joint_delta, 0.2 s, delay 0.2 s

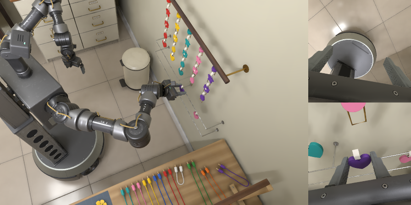R joints 122 67 -123 110 -48 -43 -39, 632 -527 904, 82 -33 -47, -38 -93 0, 45. L joints 114 10 -117 141 -57 -1 -122, 330 120 746, 0 0 -100, 39 -92 0, 110. Torso joints 528. Base. Camera -25 -883 2085, 36 30 -88, 70 -71 4

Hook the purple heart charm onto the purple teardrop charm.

R553629527447525596314499 L499500499500500500499500 B500500500
